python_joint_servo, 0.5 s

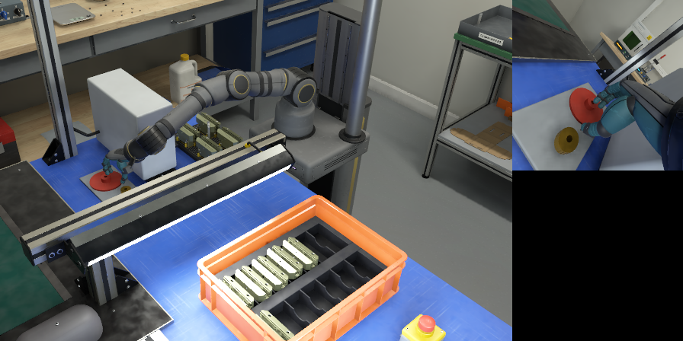R joints 9 66 29 42 -76 75 98, 672 -113 48, 8 -16 -98, 27 -95 18, 42, tips 13 12 104, 17 67 105, 3 67 105. Torso joints 511. Base. Camera 1262 1123 1051, -55 -59 -59, -75 66 3
arm.servo_j([0.162, 1.161, 0.499, 0.733, -1.323, 1.308, 1.703])
arm.gripper.move(0.042)
arm.move_thumb(0.013, 0.012, 0.104)
arm.move_index(0.017, 0.067, 0.105)
arm.move_middle(0.003, 0.067, 0.105)
torso.move(0.511)
base.move(0.000, 0.000, 0.000)

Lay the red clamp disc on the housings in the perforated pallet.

arm.servo_j([0.147, 1.243, 0.475, 0.590, -1.320, 1.300, 1.647])
arm.move_middle(0.003, 0.066, 0.105)
